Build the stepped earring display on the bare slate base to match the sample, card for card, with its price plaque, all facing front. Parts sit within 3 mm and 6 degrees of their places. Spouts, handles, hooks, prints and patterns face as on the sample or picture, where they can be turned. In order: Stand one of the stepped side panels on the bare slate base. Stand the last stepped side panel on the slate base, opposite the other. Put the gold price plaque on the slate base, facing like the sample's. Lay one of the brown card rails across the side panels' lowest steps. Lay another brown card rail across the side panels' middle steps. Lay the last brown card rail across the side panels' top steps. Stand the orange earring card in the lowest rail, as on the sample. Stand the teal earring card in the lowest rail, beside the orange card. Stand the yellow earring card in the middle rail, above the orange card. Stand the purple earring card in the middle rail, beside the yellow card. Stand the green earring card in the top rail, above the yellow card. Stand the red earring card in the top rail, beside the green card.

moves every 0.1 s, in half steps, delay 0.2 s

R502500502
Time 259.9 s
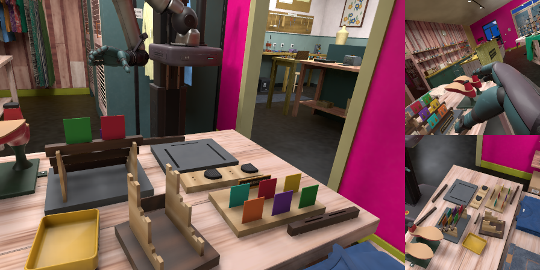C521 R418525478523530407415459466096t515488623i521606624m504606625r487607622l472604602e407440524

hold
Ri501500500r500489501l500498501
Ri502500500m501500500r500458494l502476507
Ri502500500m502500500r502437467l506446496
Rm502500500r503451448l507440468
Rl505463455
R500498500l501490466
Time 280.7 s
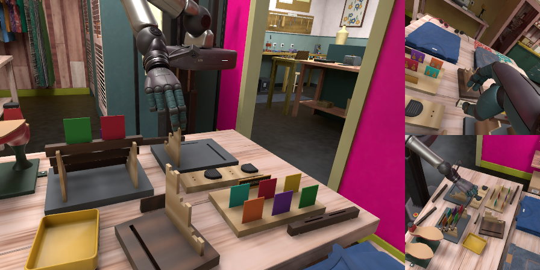C521 R485545387522595476517473405031t515524624i524570625m507569625r490541566l479539560e428451484

R504496471515578490500e585472447
R503494467517580491500e591478446
R504492461519580493500e589494444
R506492446519578495500
R508490430520574497500
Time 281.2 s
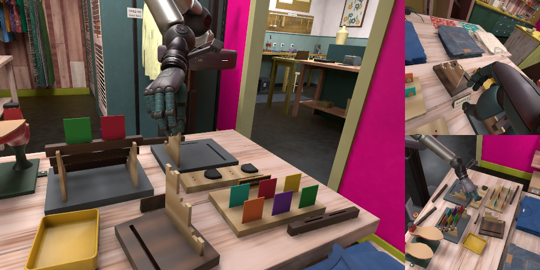C521 R485544380518595474459483410031t515524624i524570625m507569625r490541566l479539560e443445474

R509490412516556498500
R511492397512536498500
R508498402506518499500
R505506414
R504516443
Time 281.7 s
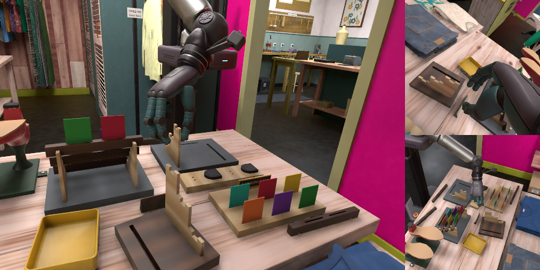C521 R486543365510598480422495437031t515524624i524570625m507569625r490541566l479539560e460453461

R501522469
R500518490
hold
hold
hold
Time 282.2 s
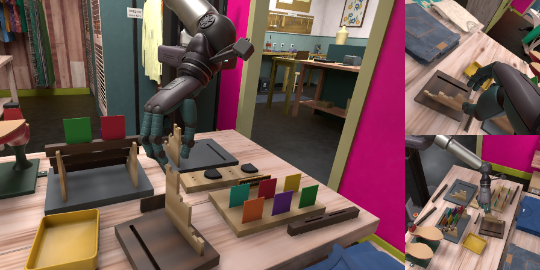C521 R487546352509598481420496440031t515524624i524570625m507569625r490541566l479539560e468464456

R500506502500502500500t500506500i500495500m500495500
R500514502
R500528502i500495500m500495500
R500540502498502500500t500505500i500495500m500495500
R500544502t500504500i500495500m500495500
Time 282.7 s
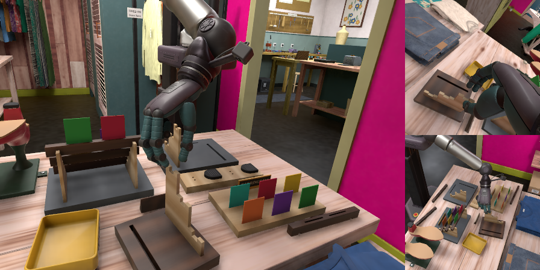C521 R487548352509598481420496441023t515528624i524566626m507566625r490541566l479539560e468465455

R500542502t500504500i500494500m500495500
R500530502t500505500i500494500m500495500
R500520502t500505500i500494500m500495500
Rt500505500i500494500m500494500
Ri500494500m500494500
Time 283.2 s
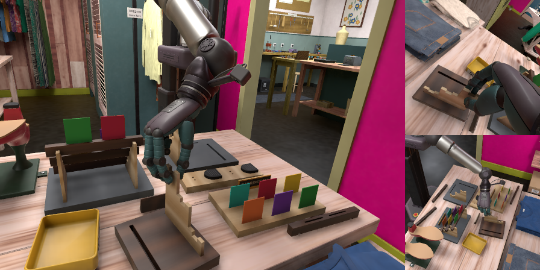C521 R487556352509598480419495441009t515534625i524558626m507558625r490541566l479539560e470470454

Rt500504499i499497499m499498499
Rt501513495i498495497m499496497r500500498l500500498
Rt502520492i498492495m499493495r500500497l501500497
Rt502521491i498490495m499492495
R499490504t502520492i498489495m499491495r500500497l501501497
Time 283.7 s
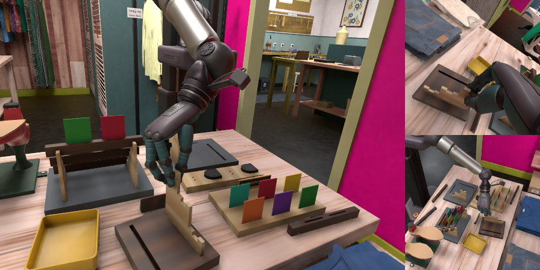C521 R487558352509598480419495441002t515537625i523554627m506554625r490541565l478539559e470471454

R499474504r500500497
R498460502l500500498
R500454502r499500497l500500498
R503462504
Rr500501497l500501498
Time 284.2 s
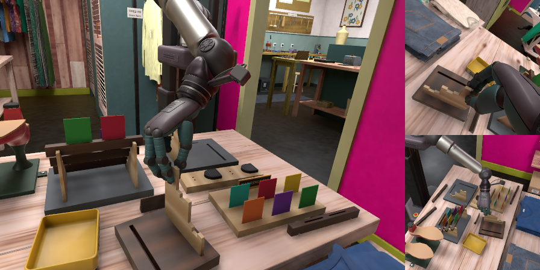C521 R487555352509598480419495441001t515538624i524554626m506554625r491541560l479540555e469469454

hold
R500496502
Ri497488496r500501499l500501499
hold
R501494504
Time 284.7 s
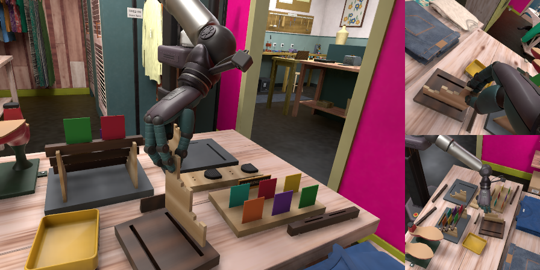C521 R487550352509598480419495441001t515538624i524554626m506554625r490541557l479541552e469466455

R501474504500498500500i496488495r499501499l500501499
R501450508498494500500
R505428519494478501500
R512422537488460500500e436422544
R516438552484444500500
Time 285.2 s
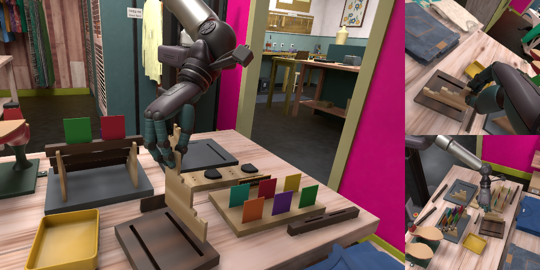C521 R487547352509598480420495440001t515538624i523554626m505554625r490543556l478542551e468464456

R522464563482432503500
R525490569481426505500
R527504571481424507500
R527510571483424507500e426488547
R527510571485424508500e424506544
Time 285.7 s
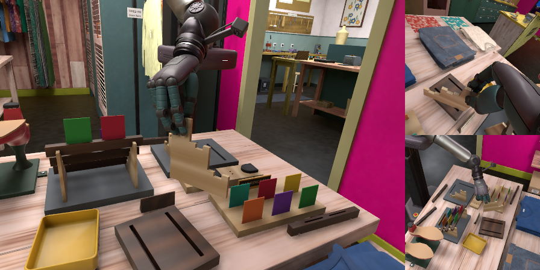C521 R490536361516595474449486415001t514538624i523554626m505554625r490543556l478542551e454449466

R527510571487424510500e423518542
R528510569488424514500e435520538
R528510567488424516500e450514532
R528510567490424516500
R526510567492424517500
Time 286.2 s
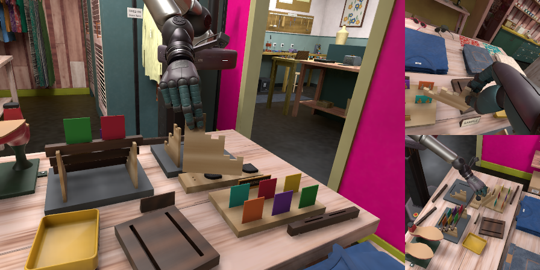C521 R496539376523594475502474403001t514538624i523554626m505554625r490543556l478542551e439448475

R526510567496424517500
R526510567499424518500
R528508565503424518500
R530508566505424518500
R528508565507426517500
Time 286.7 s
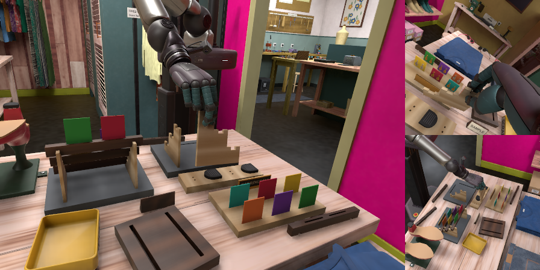C521 R502541390523596483556473421001t514538624i523554626m505554625r490543556l478542551e436447479

R530508564511426517500
R528508565513426516500
R530508564515424516500
R530508564516424514500
R530510562516426514500
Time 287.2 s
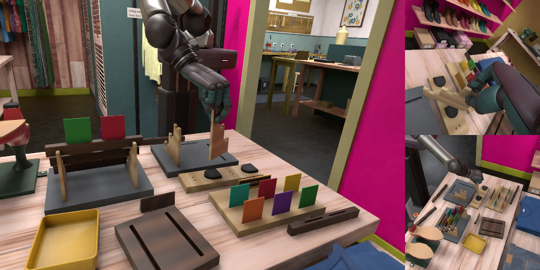C521 R508544403515599499591486462001t514538624i523554626m505554625r490543556l478542551e444443475

R529512560518428511500i498487494m500491496
R527514557517432508500
R524516551517438506500
R519522544515448504500
R516526536513458504500
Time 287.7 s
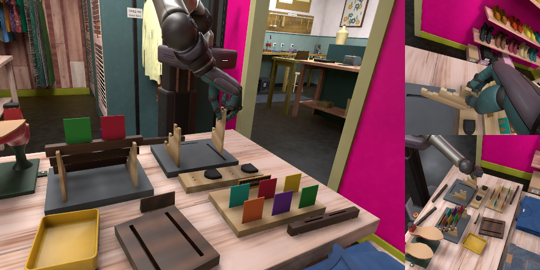C521 R513546417502599515599496514001t514538624i525553625m506555625r490543556l478542551e454447467

R510530527509472503500
R506530515
R503520508
R501510504
hold
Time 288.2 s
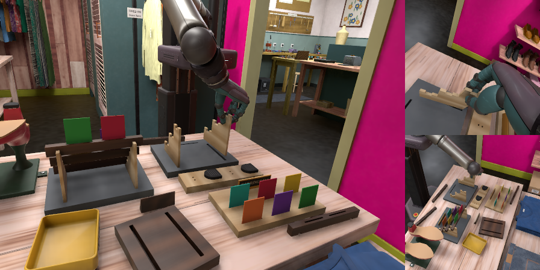C521 R516552424494597523591496541001t514538624i525552625m506555625r490543556l478542551e461453461

hold
hold
R500488502500506500500t504520493i495488495
R500482502498510500500
R500484502496516499500
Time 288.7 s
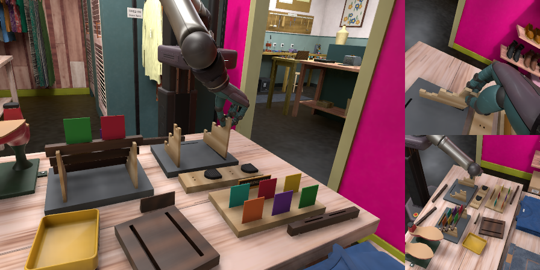C521 R516553424494597523591496541001t514538624i525552625m506555625r490543556l478542551e461454461

R500494502496518499500
R502506502496514501500
R502514502498510500500
hold
hold
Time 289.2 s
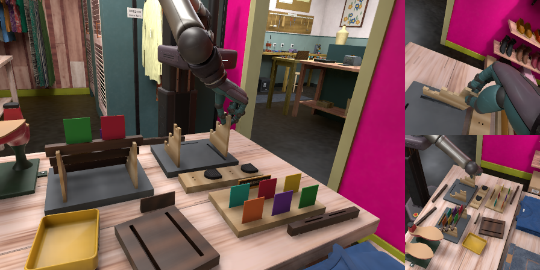C521 R516552424497598521595496532001t514538624i522554626m506554625r490543556l478542551e459451463

hold
hold
R500500502500494500500
R498500502502488502500
R498500502505486503500
R498500502507486503500
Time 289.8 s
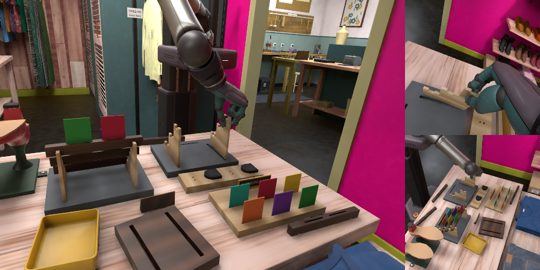C521 R516553424497598521595496531001t514538624i522554626m506554625r490543556l478542551e459452462

R500500502504490501500
R501500504502494502500
hold
hold
R500498502
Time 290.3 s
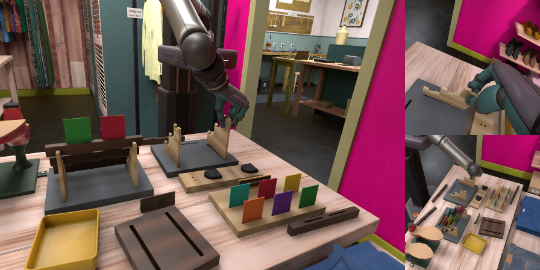C521 R516554424494597524592497539001t514538624i522554626m506554625r490543556l478542551e462454461

hold
hold
hold
R502500502
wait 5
R499498504
R501500504
R500504502
hold
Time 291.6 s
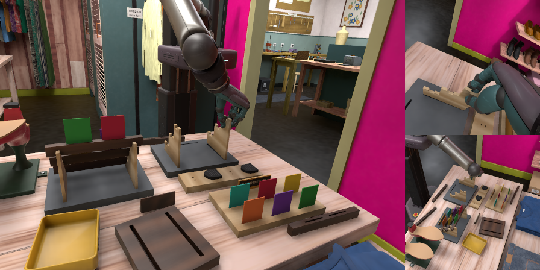C521 R516554424493597524592497539001t514538624i522554626m506554625r490543556l478542551e462454460

R502504500
R502506500
R500508502
R499508504496498499500
R497508509
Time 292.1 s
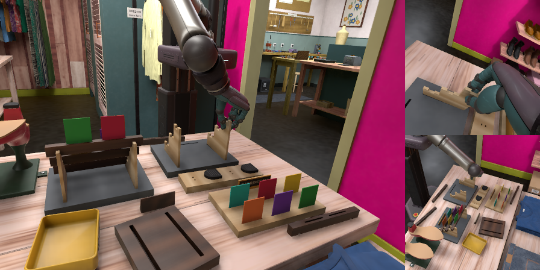C521 R517555424493597524592497539001t514538624i522554626m506554625r490543556l478542551e462455460

R498510510493500497500
R497510509
R497508505
R499504504
hold
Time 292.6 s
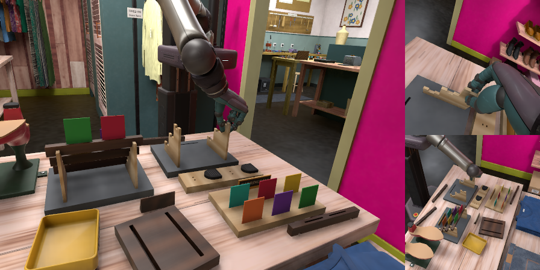C521 R516558425494598521592497539001t514538624i522554626m506554625r490543556l478542551e461455460

hold
Rt502513496i499492497m500494498
Rt500503499i500498499m500499499
Rt500499500i500502500m500502500
Rt500497500i500504500m500504500
Rt500494500i500508500m500506500r500500501l500499501
Rt501491500i500510500m500508500r500498504l501498503
Rt501495500i500506500m500506500r500499503l501498506
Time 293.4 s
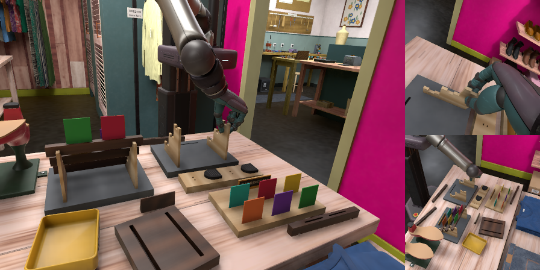C521 R516558425494598521592497539007t514535625i523557626m506558625r490543556l478542551e460456460

Ri501502500m500503500r500498506l500499503
Rl501498503
Rr500500504l501499503
Rr500500502
Rr500500502
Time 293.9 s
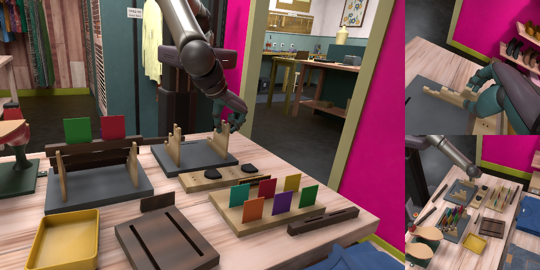C521 R516558425494598521592497539020t515529625i524564626m506564625r490540563l478539556e460456460

R500494502r500500502l500500502
R500484502
R500466502
R500442502
R500430502
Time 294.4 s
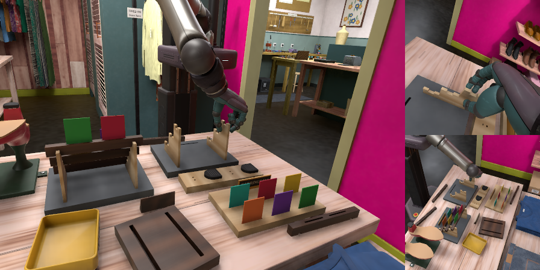C521 R516557425494598521592497539020t515529625i524564626m506564625r490540566l478539560e460455461

R499446504
hold
hold
R500498502
hold
